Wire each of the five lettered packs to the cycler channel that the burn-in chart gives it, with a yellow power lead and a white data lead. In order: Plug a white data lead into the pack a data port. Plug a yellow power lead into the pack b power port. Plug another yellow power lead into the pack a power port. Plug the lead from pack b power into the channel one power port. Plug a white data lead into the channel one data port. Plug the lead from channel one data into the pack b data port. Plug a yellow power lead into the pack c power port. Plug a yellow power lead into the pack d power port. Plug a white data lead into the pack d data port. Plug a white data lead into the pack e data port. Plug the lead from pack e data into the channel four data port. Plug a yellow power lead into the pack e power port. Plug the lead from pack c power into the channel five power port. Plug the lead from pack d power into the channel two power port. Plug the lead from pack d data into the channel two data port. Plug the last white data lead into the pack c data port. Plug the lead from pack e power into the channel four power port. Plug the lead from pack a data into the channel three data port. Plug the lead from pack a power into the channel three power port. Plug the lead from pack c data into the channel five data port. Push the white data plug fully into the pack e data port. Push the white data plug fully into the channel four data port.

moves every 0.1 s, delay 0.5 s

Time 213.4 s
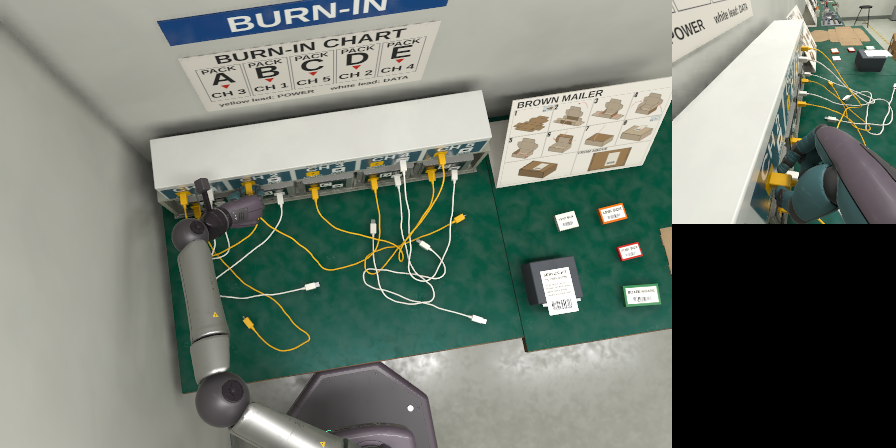C579 R447843342490578562599509504006t509534623i516564625m507545563r490543556l478542551e449777225

R567525483501501498500m499501503r500500502l501499504
R569529485501502497500t501500500m500501503r500500502l501499502e501500502
R569529486501502497500m500500502l500500501
R569530486501502497500t500505500i500495500r500499502l500500501
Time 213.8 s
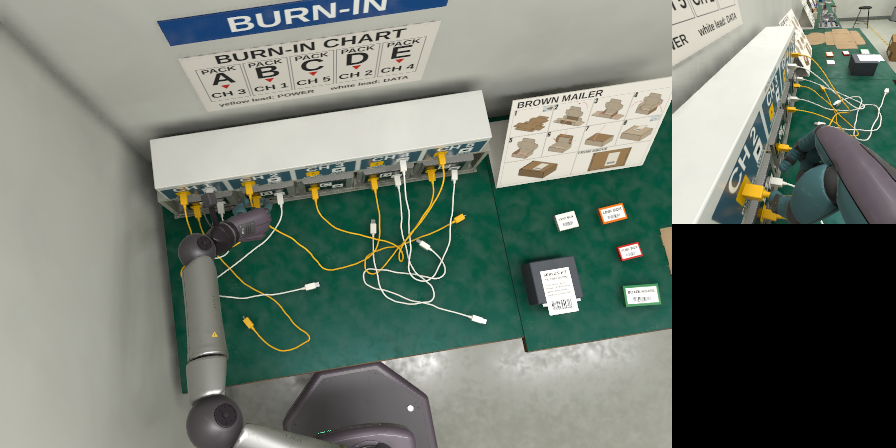C579 R456839331490578562599509504013t514527624i515568625m507543570r490541562l478540555e447767214

R569530486501502497500t500504500m500500501
R569530486501502497500t500504500i500495500r500500501
R568530486500502497500t500504500i500495500
R568529487500502497500i501495500
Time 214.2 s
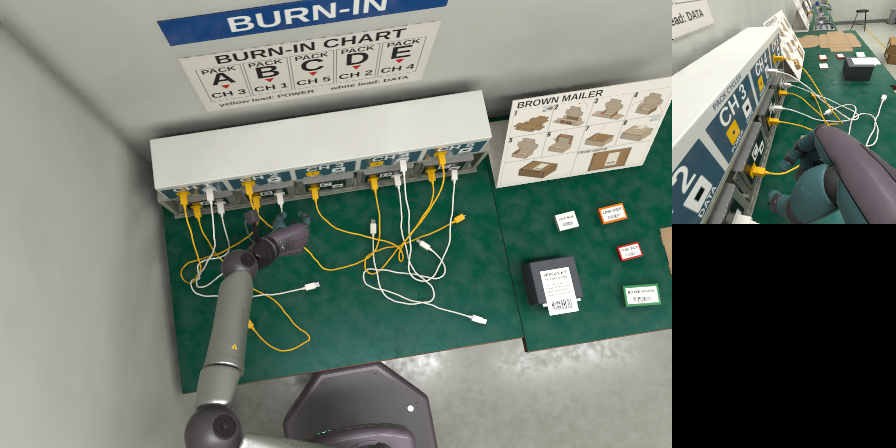C579 R480849325493577563600507503013t515527624i515568625m506543573r490541565l479538559e448765213

R563530489t500504500i501494500
R555531492501501498500t500504500i501494500
R538531499t500504500i500494500
R521528504t500504500i500494499
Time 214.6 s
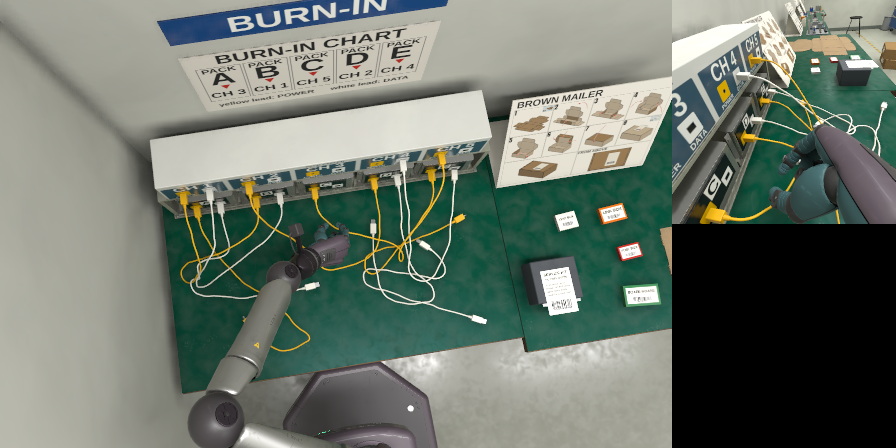C579 R504860321497577564600503501005t515532624i515562626m506543574r490540566l479539560e448771219

R509518505500501500500t500504500
R504508503t500504500i500498500
Rt500503499i500496499
Rt500506498i501493498m500500497r500500497l500500498
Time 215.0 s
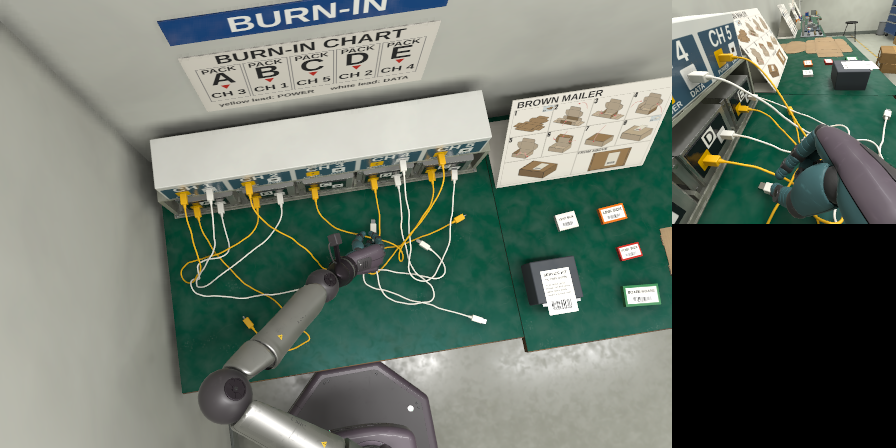C579 R524871318500577564600500500000t515537624i516555626m506543574r490540566l479539560e450781229

Rt500505498i501494498l501500497
R500500500m500500497r500500497
R499503506497500500500m500500497r500500497l500501498
R498506512494501500500
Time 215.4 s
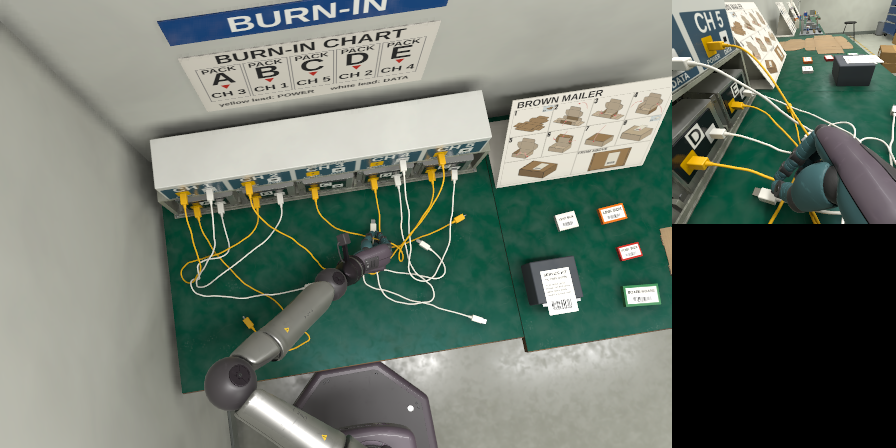C579 R526876320501576564600500499000t515540625i516552626m506543574r490540566l479539560e451786232

R497507517491502500500m500500498r500501498l500501499
R497508517491502500500
R498509512t501504499l500500499
R500511506e508504510
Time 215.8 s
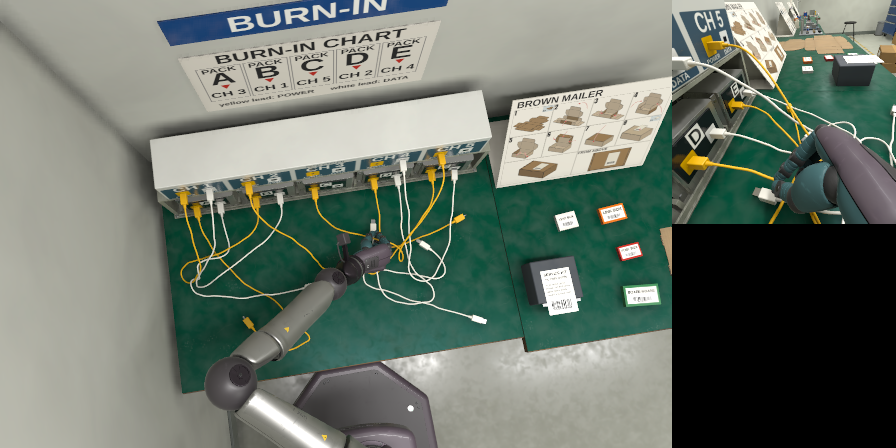C579 R526876321501577564600500499000t515540624i517551625m506544570r490540563l479539556e451785233

R501515501i501496499e503511507
R502517499
R503515496t500504498
R505510493t500503498
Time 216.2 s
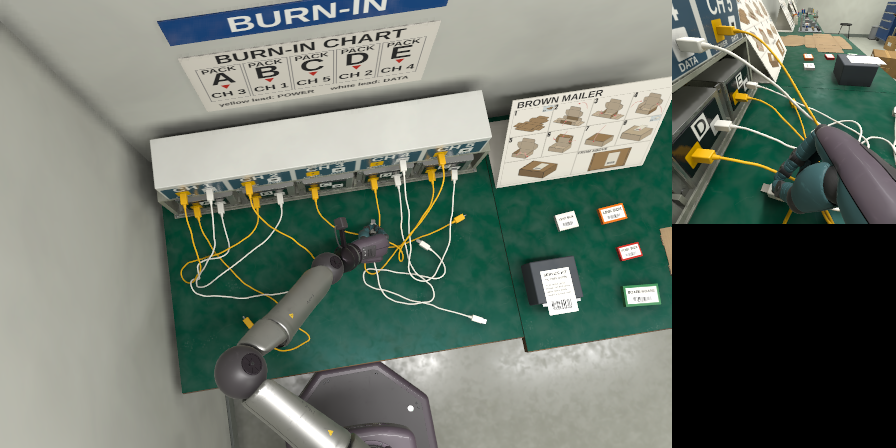C579 R525879326502583556600500497000t515540624i517551625m506544568r490541561l479540555e457784239

R504504493t500500499i500501500m500500501r499500501l501500501
Rt500493500i499509501m500500504r500499503l501499502
R501500498t500490500i498516501m500500506r500498504l501498503
Rt500491500
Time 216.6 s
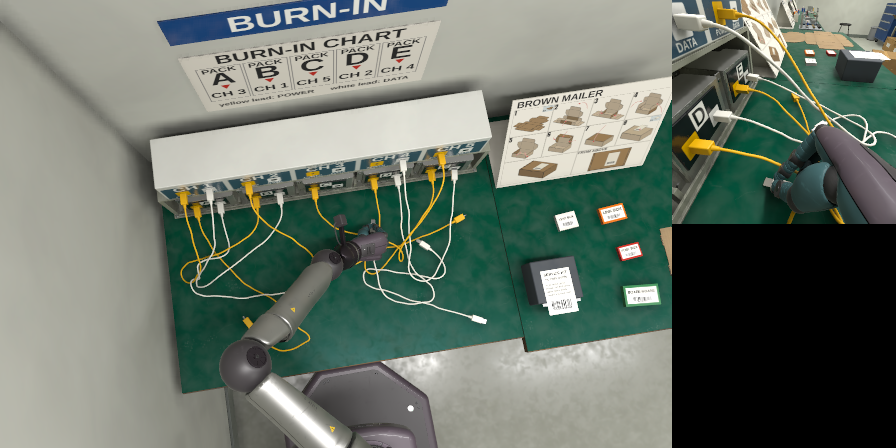C579 R525885326502583555600500497000t515540624i517551626m506544568r490541561l478540555e457788240

Ri499508498r500500502l500500502
hold
Rr500501501
Rt500501501l500501501
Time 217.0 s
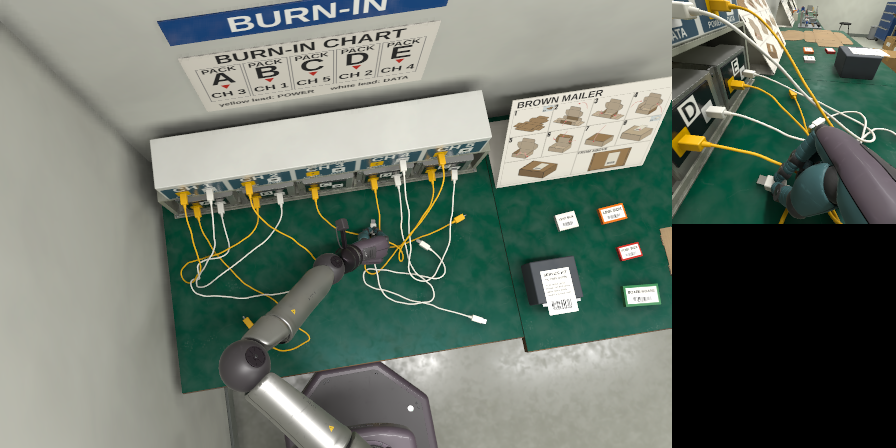C579 R526886325502583556600500497002t515533624i516557627m506543572r490540563l479539557e457789240

R501502499i499500500
R501505499t500501500
R501507500
R501506500
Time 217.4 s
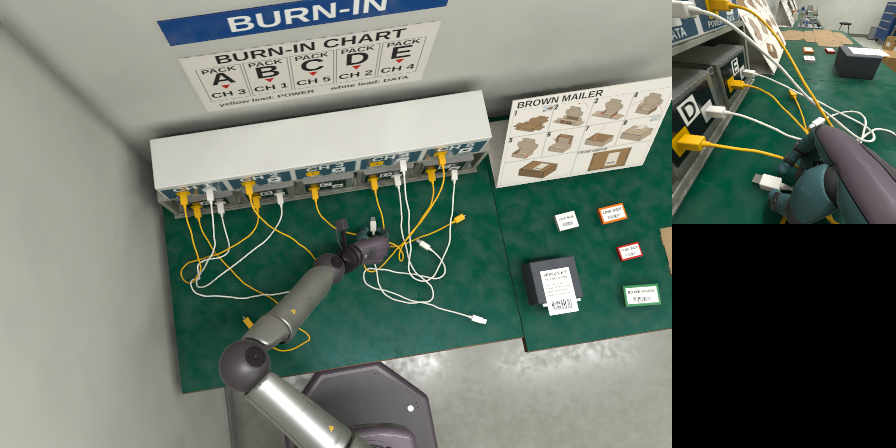C579 R526886325502583556600500497011t515528624i516564625m506544574r490540566l479538559e457789240

R501504500
R501502499
hold
Ri499501501
hold
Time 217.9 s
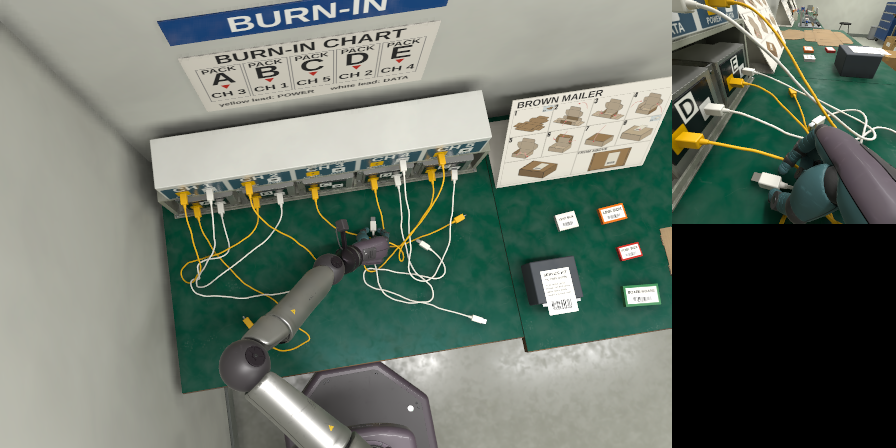C579 R526888325502583556600500497009t515529624i515564625m506544574r490540566l479539560e457791240

Rt500504500i500496500
R502501501504497501500i501494500
R503502503507495501500t500504500i501494500
R502502504507496500500t500501500i500498500
R501501502504498500500t500507498i501492497m500500499r500500499l500500499
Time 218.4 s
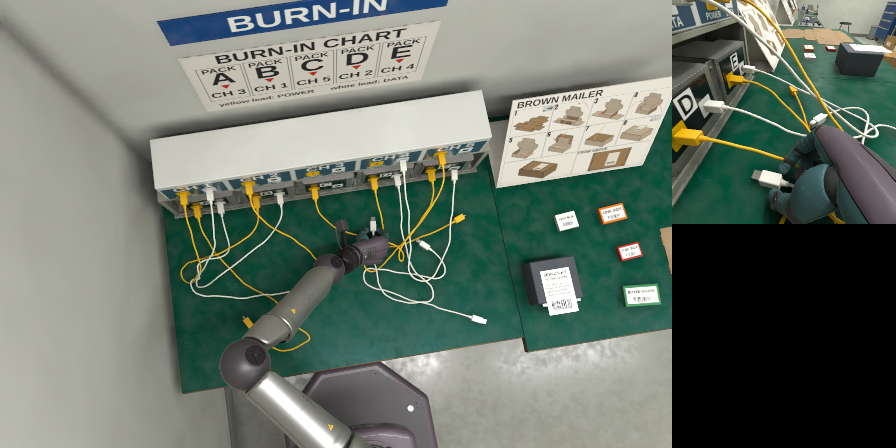C579 R526889325502583556600500497010t515529624i515564626m506544574r490540566l479539560e457791241

Rt501513496i502486495m500500497r500500497l500500497
Rt502517495i503484494
Rm500500497r500500497l501500497
Rm500500497r500500497
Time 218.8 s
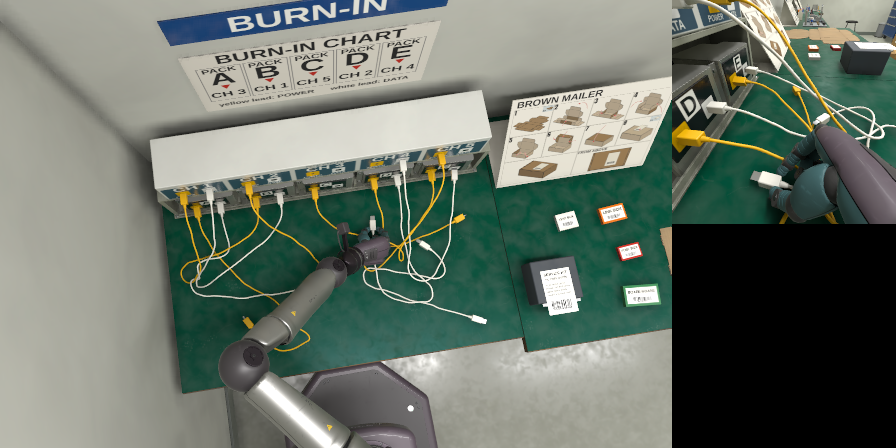C579 R526890326499580560600500501005t515532625i516560626m506544574r490540566l479539560e455795239

Rm500500497r500500497l501501498
Rm500500497r500500497l500500498
hold
Rm500500497r500501497l500500498
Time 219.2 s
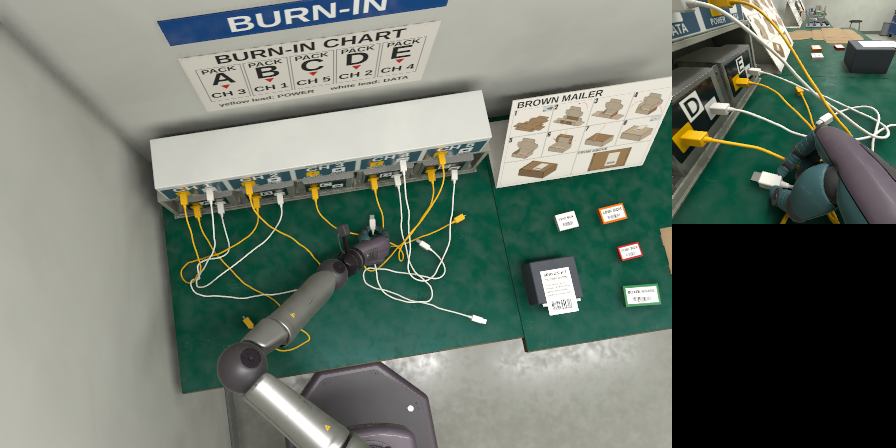C579 R526890326499579561600500501003t515533624i516559625m506544571r490540563l479539557e454796239

R501500499
Rm500500497l500501498
Rm500500497r499501499
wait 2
R501500500t501514496i502486495m500501500r500501500l500501500
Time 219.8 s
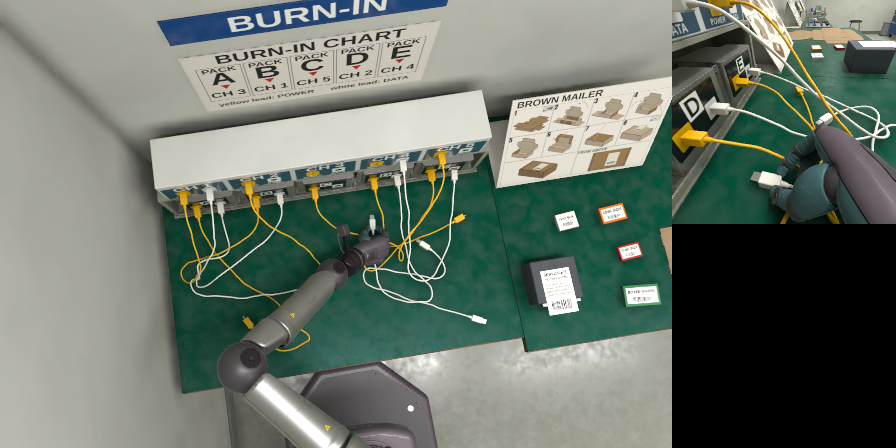C579 R526890326499579561600500501003t515533624i516559625m507544566r491541558l479540553e454796239

Rt500506498i500494498m500500504r500500502l500500502
Rt500498500i499503500m500499509r500499506l501499505
Rt500495500i499506500m500500507r500499505l500499504
Rt500495500i499506500m500500503
Ri499506500m499500502r500500502l500500502
Rt500499500m499500502r500500502
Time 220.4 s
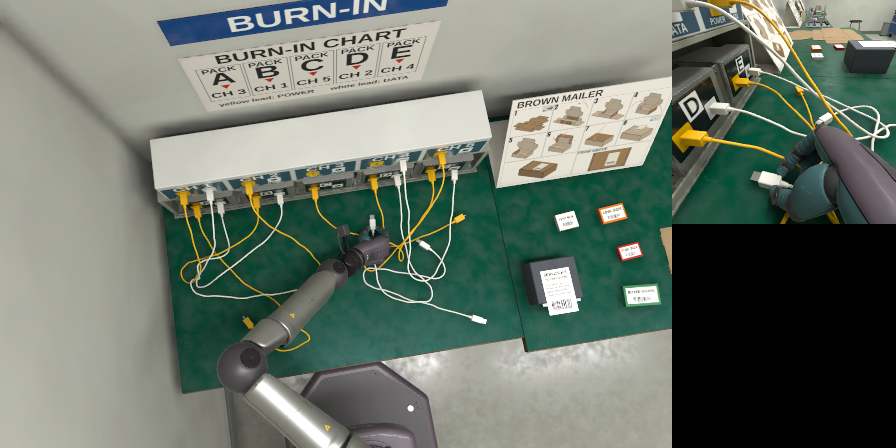C579 R526890326499579561600500501003t515533624i516559626m507545563r490542557l478541552e454796239

Rm500500502r500500502
Rm500500502r500500502l500500502
hold
R501500500
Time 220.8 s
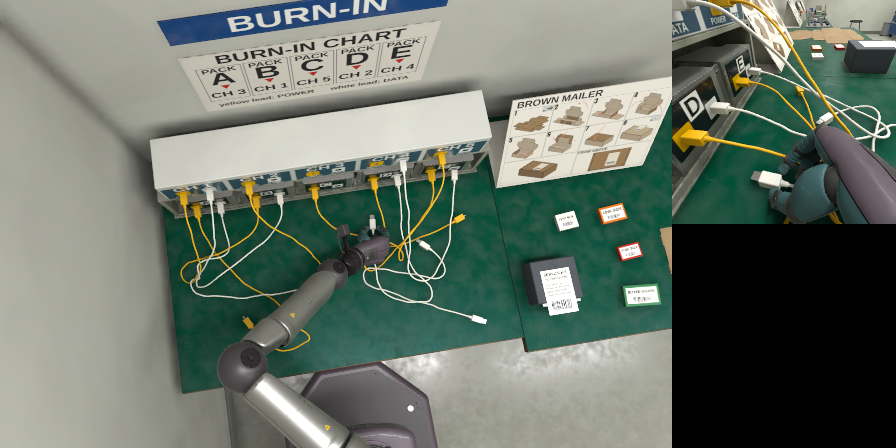C579 R526890326499579561600500501011t515528624i515564625m507544571r490541562l478540556e454796239

R500500503r500499501l501499501
R500500504t500505500i500496500
R500499504i500495500
Rt500505500i501495500
Rt500504500i501495500
Rt500504500i501495500
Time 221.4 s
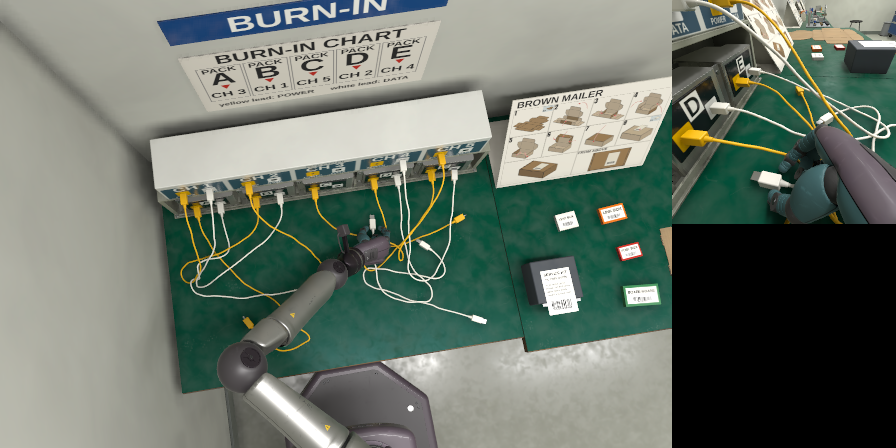C579 R526890326499579561600500501012t515528624i515567625m506544574r490541565l478540559e455796239

Rt500503499i500496499
Rt501510497i501489497m500500498r500501498l500501498
Rt501516495i502484495m500500497r500500497l501500497
Rt502517494i503483494m500500497r500500497l501500497
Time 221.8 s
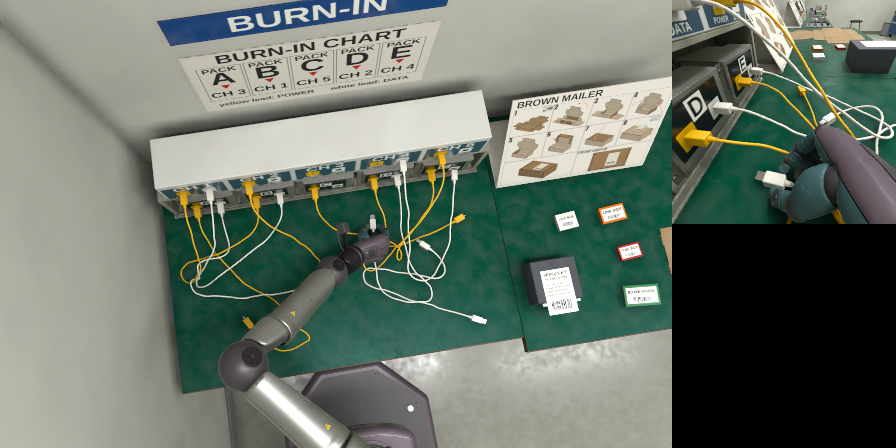C579 R526890328499579561600500501005t515533624i516562626m506544574r490540566l479539560e455796240

Rm500500497r500500497l501500497
Rm500500497r500500497
Rm500500497r500500497l500500498
Rm500500497r500500497l500500498
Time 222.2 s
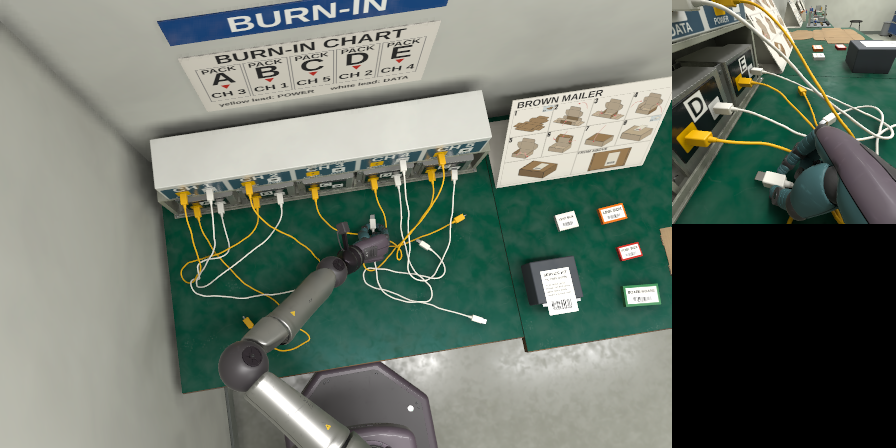C579 R526890328499579561600500501003t515534624i515560626m506544573r490541565l479539559e455796240

hold
Rm500500497r500501497l500501498
hold
R501494499m500500497l500501498
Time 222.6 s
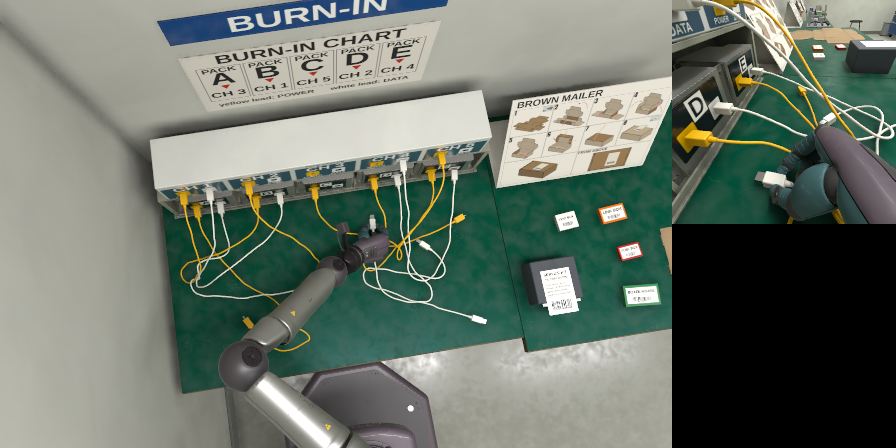C579 R526890328499579561600500501002t515534624i516560626m506544569r490540561l479539555e455796240

R501485499
R501471499m500501498r499501499l500501499
R501458499
R497448499
R490440500r500502499
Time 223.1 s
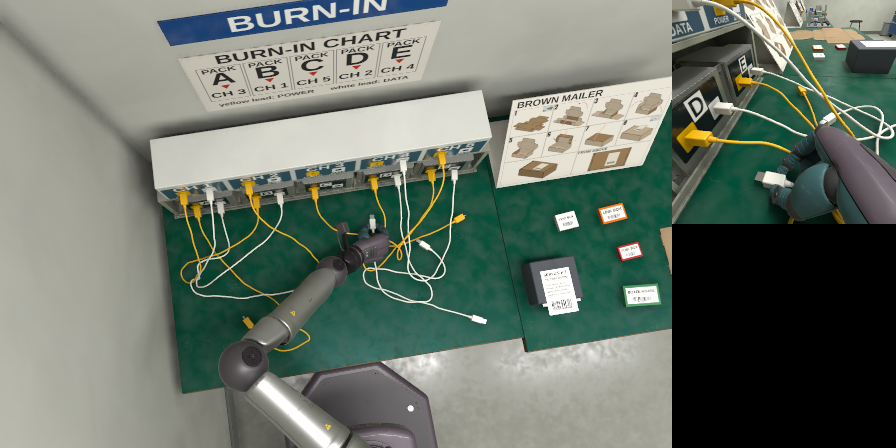C579 R526890328499579561600500501003t515534624i516560626m506544565r490541557l479540552e455796240

R477440501
R462447502501499500500
R448459502501497500500e490474469
R439469503501496500500e488483469
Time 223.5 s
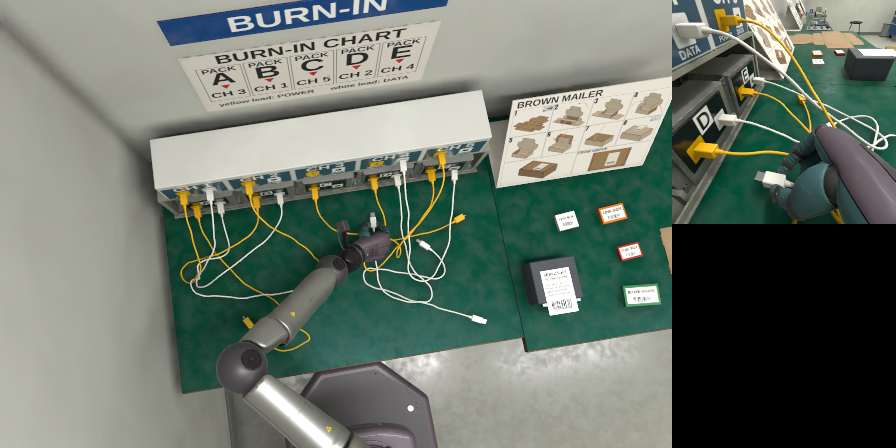C579 R526879328499579561600500501003t515534624i516560626m506545563r490542556l478541551e456784238

R435476503501495500500e488489471
R434478503502494500500
R433479503502494500500
R433479503502494501500
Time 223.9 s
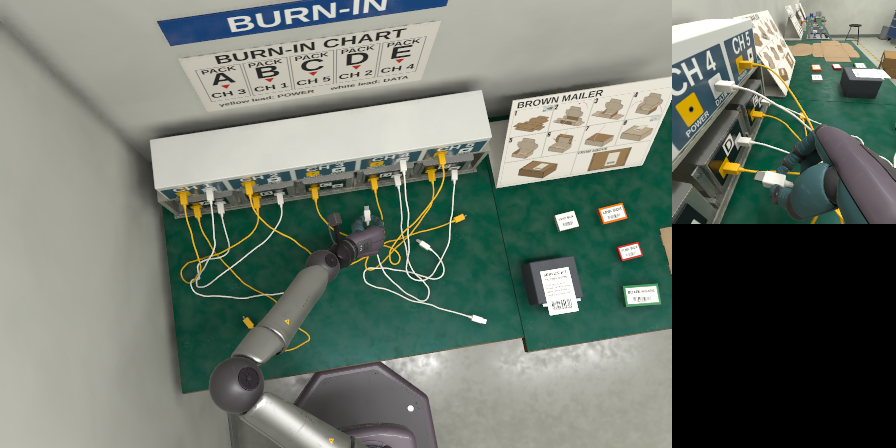C579 R516859328499579562600500502003t515534624i516560626m506545563r490543556l478541551e454770228

R437480505501495501500
R443482507501496501500
R456488512501497500500
R472495518
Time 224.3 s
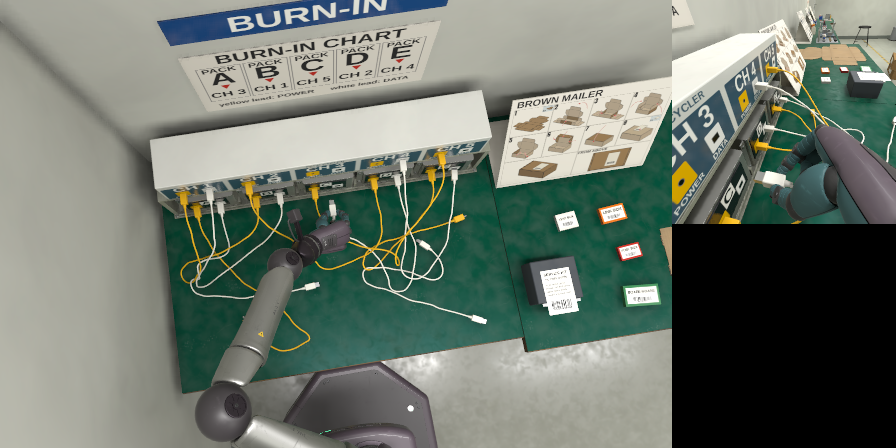C579 R493850329495578563600500509003t515534624i516560626m506545563r490543556l478541551e449767218

R486500518
hold
R499500503500499501500
hold
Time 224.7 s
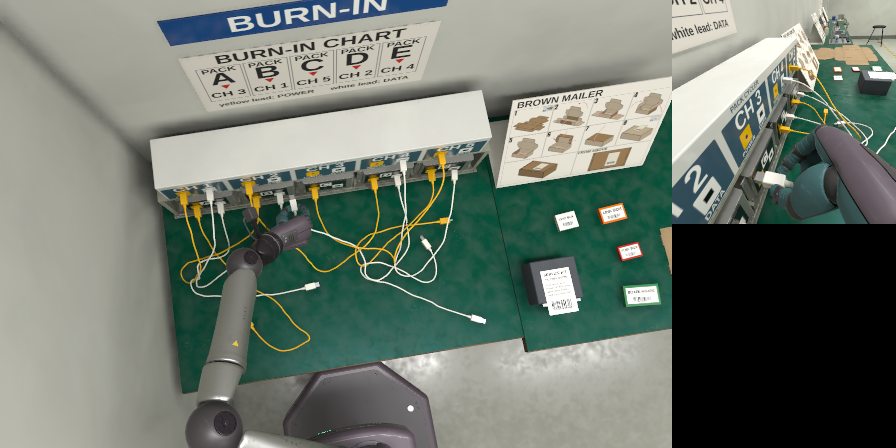C579 R470844331491577563599500514003t515534624i516560626m506545563r490543556l478541551e447767213

hold
hold
hold
R500499502497504499500
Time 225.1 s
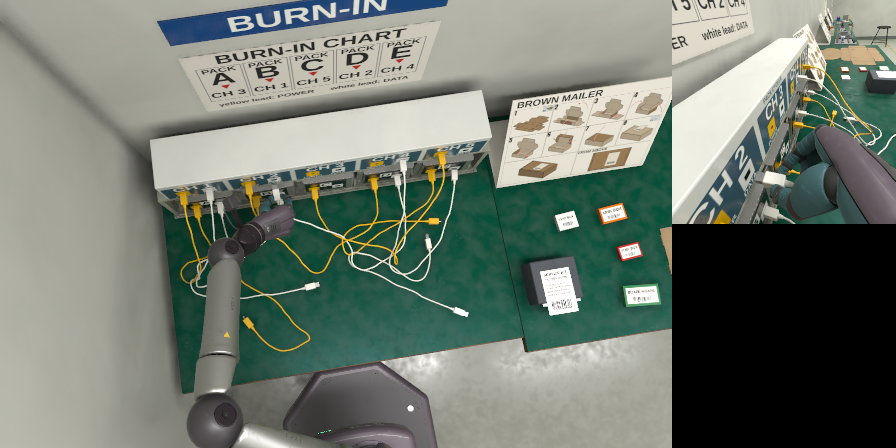C579 R465844337491577563599500515003t515534624i516560626m506545563r490543556l478541551e447770217

R500499505495508499500
R499499507496507499500
R500499507498504500500
R499499506499502501500
R500499506
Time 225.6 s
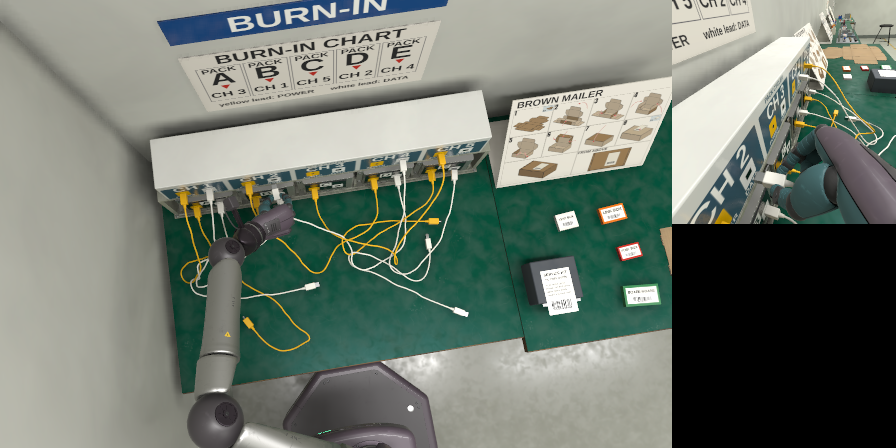C579 R464844337490577563599500516003t515534624i516560626m506545563r490543556l478541551e448770217

R499499506500503502500
R498499506500503503500
R499499505500503502500
R500499503
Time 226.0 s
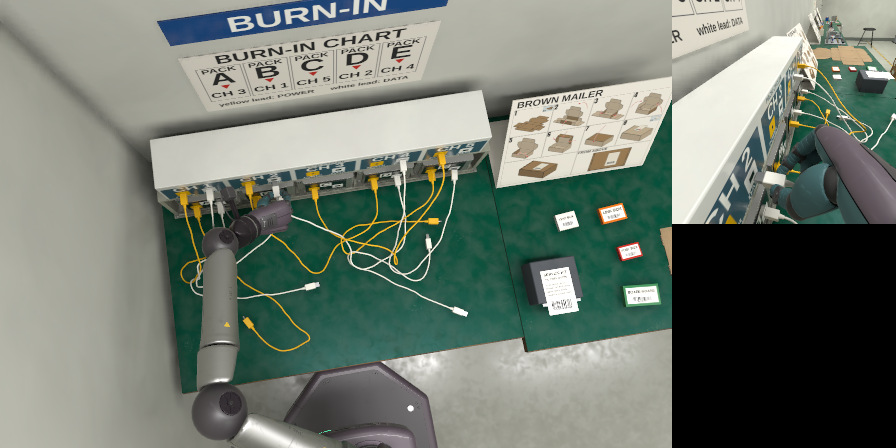C579 R464844339495580560600500508003t515535624i516560626m506545563r490543556l478541551e449772222

hold
hold
hold
Rt505515495
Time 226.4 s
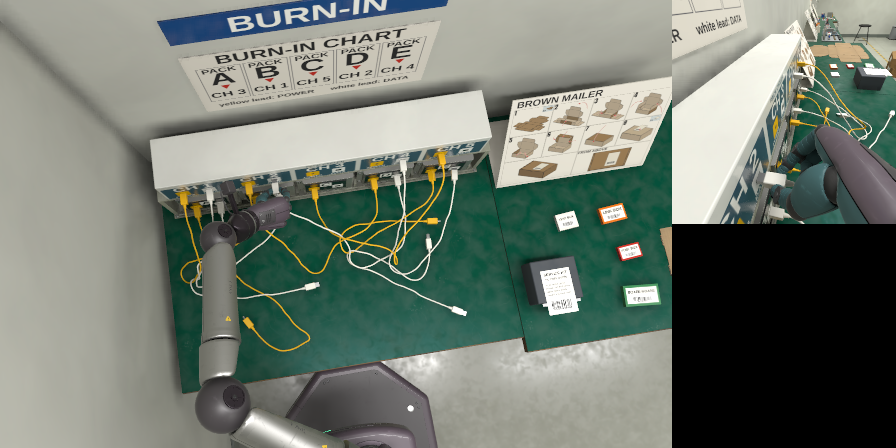C579 R463844341495580560600502505003t514535624i516560626m506545563r490543556l478541551e450773225

R500499501500500501500t506523491i504475489m500500501r500500501
R500499501500502502500t507531486i506468484
R499498502500503503500
R498498504500504503500i505468483m500500499r500500499
R498498505500503503500t507531486
R498499507501503503500
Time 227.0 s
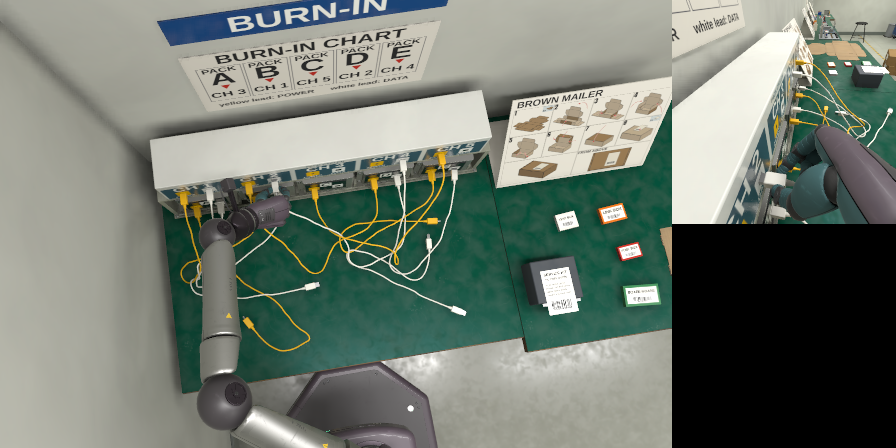C579 R463844342496580560600502504003t514535624i516560626m506545563r490543556l478541551e450773225

R498499508501502503500
R497499509501502503500
R498499509
hold
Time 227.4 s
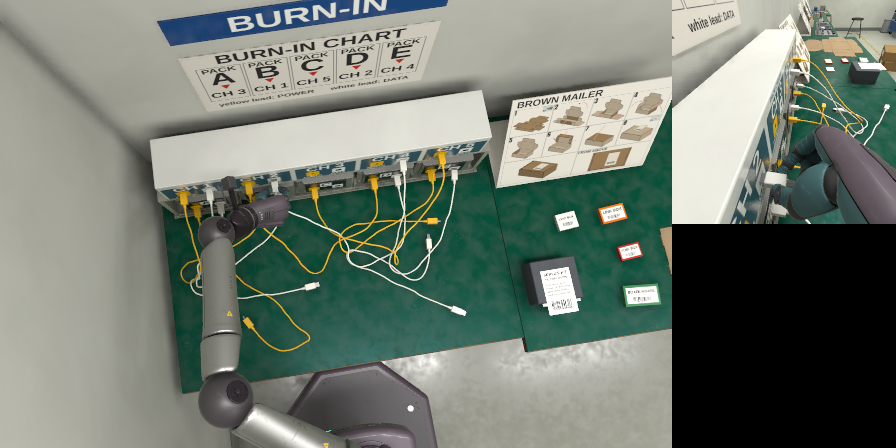C579 R463844342496580560600505500002t513536624i516560626m506545563r490543556l478541551e451774227

Rt511530486i507468484
hold
hold
R500499502500500500500t506515495i503482494
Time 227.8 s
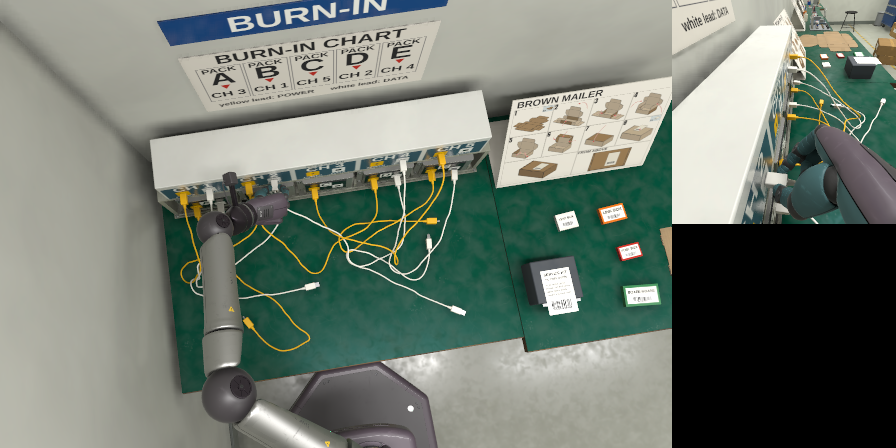C579 R463843344496580560600508496001t511537623i515561626m506545563r490543556l478541551e453775229

R501499500t500499500i500499500
R502499500t500498500i500502500
R502498498t500496500i500504500
R502493491t502492500i500506499m500500502r500499502l500499501
R504486481500499500500t504492500i500504499m500497504r500497503l501497503
R511481470497497500500t503495501m500500505r500499505l501498505
